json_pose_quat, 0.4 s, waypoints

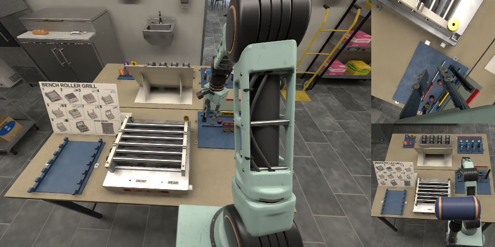R 533 36 149, 0 1 -100, 71 70 0, 31. Base. Head 3 50. Camera -3 139 715, 64 3 -76, 5 -100 0
{"arm": {"position": [0.533, 0.036, 0.149], "rotation": [0.003, -0.387, -0.922, -0.003], "gripper": 0.031}, "base": [0.000, 0.000, 0.000], "head": [0.052, 0.869]}

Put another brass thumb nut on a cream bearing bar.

{"arm": {"position": [0.546, -0.043, 0.119], "rotation": [0.002, -0.094, -0.996, -0.003]}}
